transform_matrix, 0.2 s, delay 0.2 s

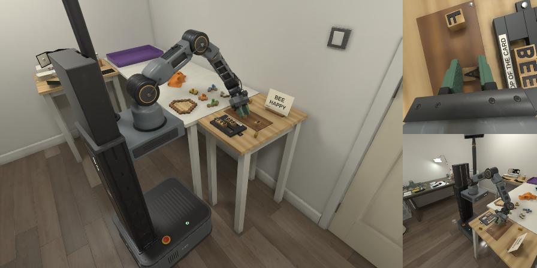R 541 -170 38, -11 -64 -76, -99 17 0, 29. Base. Camera -316 -840 702, 51 63 -59, 75 -66 -5
matrix: -0.131 -0.985 -0.111 0.541 -0.749 0.172 -0.641 -0.170 0.650 -0.001 -0.760 0.038; gripper: 0.029
base: 0.000 0.000 0.000

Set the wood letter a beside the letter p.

matrix: -0.131 -0.985 -0.111 0.537 -0.749 0.172 -0.640 -0.171 0.650 -0.001 -0.760 0.061; gripper: 0.000
